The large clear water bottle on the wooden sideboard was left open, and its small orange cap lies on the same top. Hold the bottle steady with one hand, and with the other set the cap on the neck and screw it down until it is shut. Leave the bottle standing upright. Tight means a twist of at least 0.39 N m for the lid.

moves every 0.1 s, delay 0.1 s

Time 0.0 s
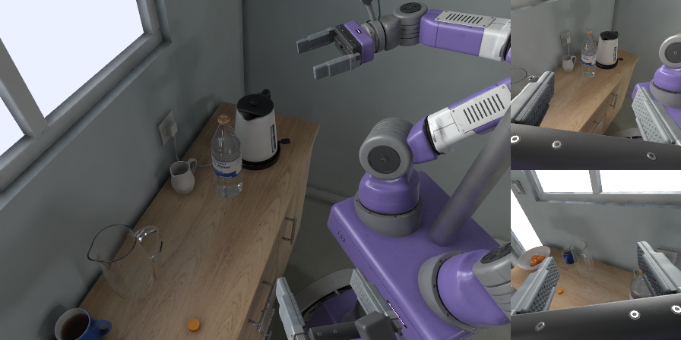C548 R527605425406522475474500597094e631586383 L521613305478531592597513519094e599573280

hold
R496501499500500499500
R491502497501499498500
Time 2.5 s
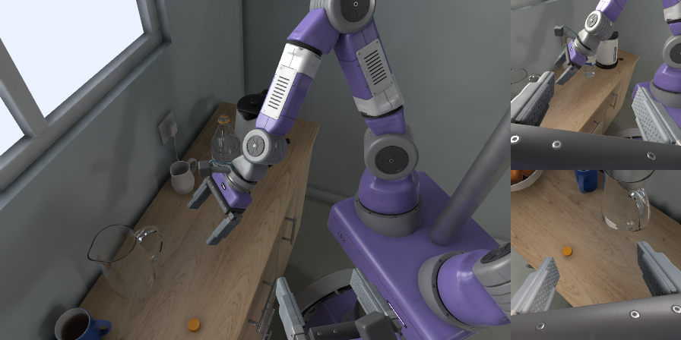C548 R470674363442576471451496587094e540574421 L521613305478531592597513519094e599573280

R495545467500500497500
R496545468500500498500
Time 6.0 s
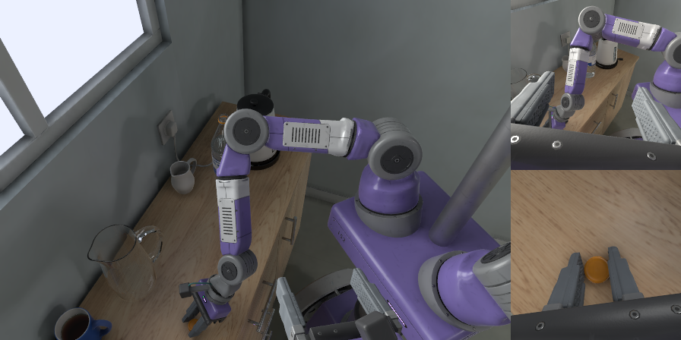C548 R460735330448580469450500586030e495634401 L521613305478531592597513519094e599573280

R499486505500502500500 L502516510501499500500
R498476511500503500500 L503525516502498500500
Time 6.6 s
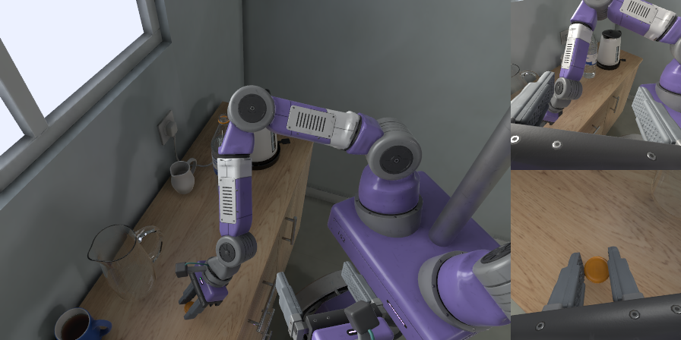C548 R458720338445579473457500590030e498621406 L521628315474528592597512523094e598573280

R499453530500509500500 L493534541503497499500
R500454530501509500500 L491533542502496499500
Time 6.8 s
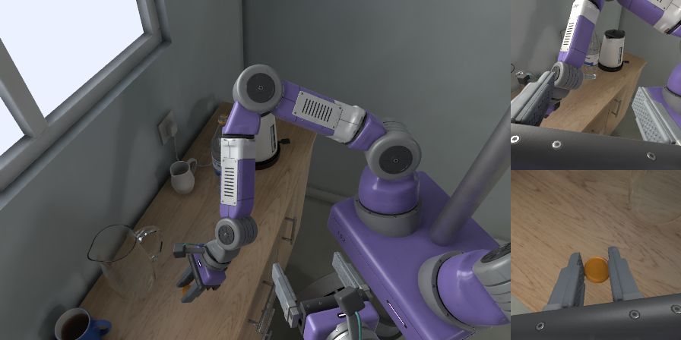C548 R457710344444579477462500593030e502611410 L520636324472526592596511526094e595574279

R502455530501509500500 L490532543502496499500
R505455531500508499500 L489530544502496499500
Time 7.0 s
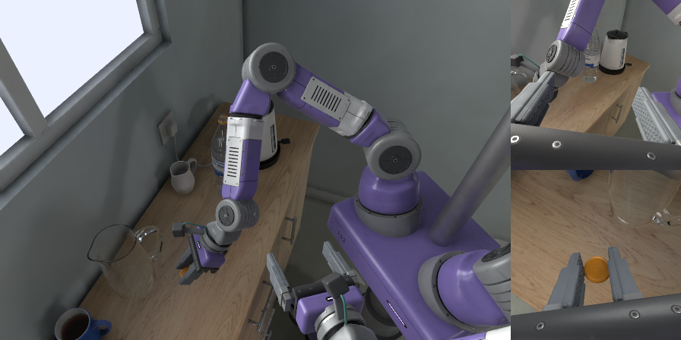C548 R457698352442579482470500595030e511597414 L518645335469524592595510529094e586578278

R506457532500508499500 L488529544503496499500
R507458534500509500500 L488529544503496500500
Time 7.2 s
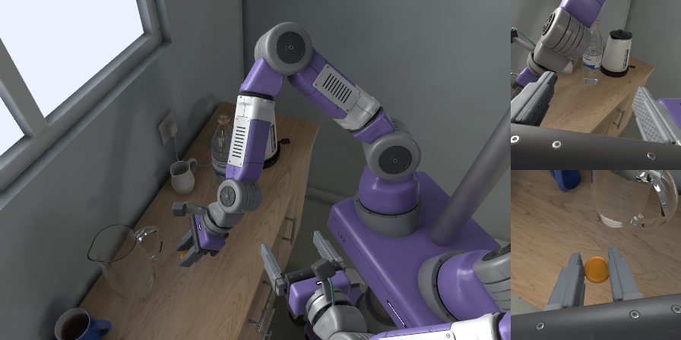C548 R458690357441579485475500597030e516592416 L516650342468523592595509531094e583579278

R509460535500509500500 L487529544502496500500
R510462537500508500500 L486527544502496500500
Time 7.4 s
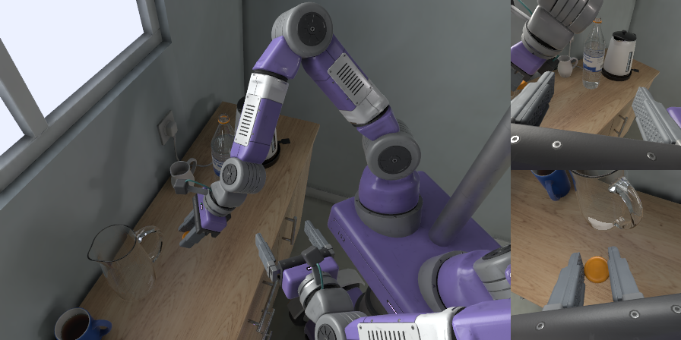C548 R459681365440579488481500598030e524584418 L513656352465521591594508534094e574584278

R512464541500509500500 L486526545503496500500
R513467543500509499500 L485527545503496499500
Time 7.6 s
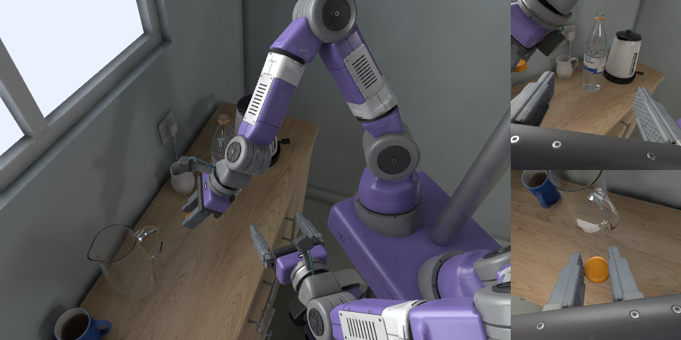C548 R461673373439579492487500599030e535577420 L510662362463520591593507536094e565590280

R515470545501509499500 L484527545503496499500
R516473546501509500500 L484526545503496500500
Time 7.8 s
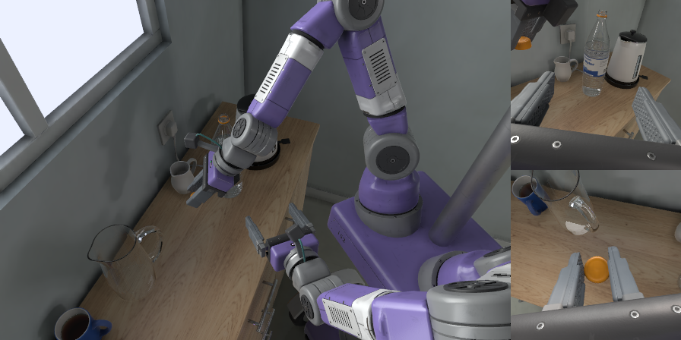C548 R465664384439579497495500600030e551569420 L506670374460518590592505539094e551600286

R517478548500509500500 L484526545503496500500
R517481549500508499500 L484526545503496500500
